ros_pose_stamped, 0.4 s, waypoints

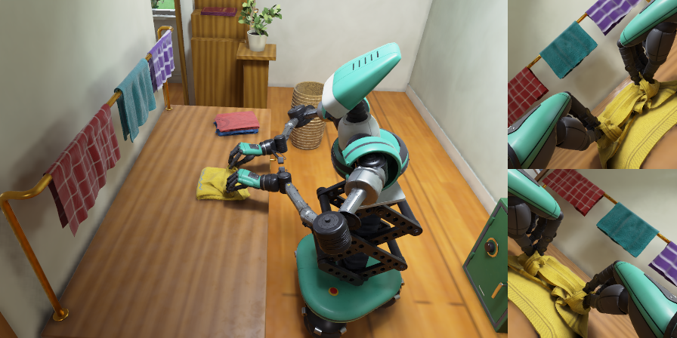R 557 -50 851, 67 13 -73, 70 22 68, 0, tips 16 44 125, 26 55 127, 2 49 126, -13 47 122, -28 49 109. L 557 91 850, 67 -11 -74, -69 27 -67, 0, tips 15 -38 125, 22 -51 126, 6 -50 126, -12 -47 122, -28 -49 109. Base. Camera 493 1182 1737, -2 -81 -59, -100 0 2
right_pose: {position: {x: 0.5568, y: -0.0502, z: 0.8508}, orientation: {x: 0.560, y: 0.742, z: 0.273, w: 0.246}}
right_gripper: {position: 0.0000}
right_thumb: {thumb_x: 0.0161, thumb_y: 0.0438, thumb_z: 0.1251}
right_index: {index_x: 0.0265, index_y: 0.0549, index_z: 0.1268}
right_middle: {middle_x: 0.0017, middle_y: 0.0492, middle_z: 0.1261}
right_ring: {ring_x: -0.0130, ring_y: 0.0466, ring_z: 0.1217}
right_little: {little_x: -0.0276, little_y: 0.0491, little_z: 0.1092}
left_pose: {position: {x: 0.5570, y: 0.0907, z: 0.8496}, orientation: {x: -0.548, y: 0.754, z: -0.256, w: 0.256}}
left_gripper: {position: 0.0000}
left_thumb: {thumb_x: 0.0146, thumb_y: -0.0384, thumb_z: 0.1249}
left_index: {index_x: 0.0224, index_y: -0.0509, index_z: 0.1258}
left_middle: {middle_x: 0.0061, middle_y: -0.0499, middle_z: 0.1261}
left_ring: {ring_x: -0.0123, ring_y: -0.0470, ring_z: 0.1219}
left_little: {little_x: -0.0278, little_y: -0.0492, little_z: 0.1092}
base: {forward: 0.0000, left: 0.0000, turn_left: 0.000}

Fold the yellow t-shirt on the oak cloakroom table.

right_pose: {position: {x: 0.5561, y: -0.0503, z: 0.8508}, orientation: {x: 0.563, y: 0.741, z: 0.273, w: 0.245}}
right_gripper: {position: 0.0083}
right_thumb: {thumb_x: 0.0157, thumb_y: 0.0329, thumb_z: 0.1245}
right_index: {index_x: 0.0217, index_y: 0.0647, index_z: 0.1259}
right_middle: {middle_x: 0.0034, middle_y: 0.0648, middle_z: 0.1261}
right_ring: {ring_x: -0.0145, ring_y: 0.0677, ring_z: 0.1228}
right_little: {little_x: -0.0293, little_y: 0.0682, little_z: 0.1103}
left_pose: {position: {x: 0.5550, y: 0.0907, z: 0.8496}, orientation: {x: -0.549, y: 0.755, z: -0.253, w: 0.253}}
left_gripper: {position: 0.0107}
left_thumb: {thumb_x: 0.0155, thumb_y: -0.0299, thumb_z: 0.1239}
left_index: {index_x: 0.0214, index_y: -0.0645, index_z: 0.1259}
left_middle: {middle_x: 0.0043, middle_y: -0.0646, middle_z: 0.1256}
left_ring: {ring_x: -0.0134, ring_y: -0.0677, ring_z: 0.1230}
left_little: {little_x: -0.0289, little_y: -0.0689, little_z: 0.1099}
base: {forward: 0.0010, left: 0.0000, turn_left: 0.000}
